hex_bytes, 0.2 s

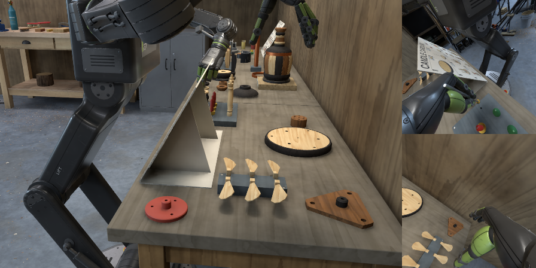R 174 89 790, 0 100 0, 99 0 -12, 96, tips 15 -12 123, 21 106 124, 4 106 125, -13 107 122, -28 104 102. L 7 308 1307, -20 97 12, 38 -4 93, 0, tips 15 -42 124, 24 -52 126, 6 -48 125, -10 -41 61, -22 -40 55. Base. Camera 464, 0 36 93, 100 -1 0

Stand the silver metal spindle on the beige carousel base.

8008008008008008000008008008008008008008008008008008008008008008007A282F73A7FD7F17C5FFF800800800800800800800800800800800800800800800800800800
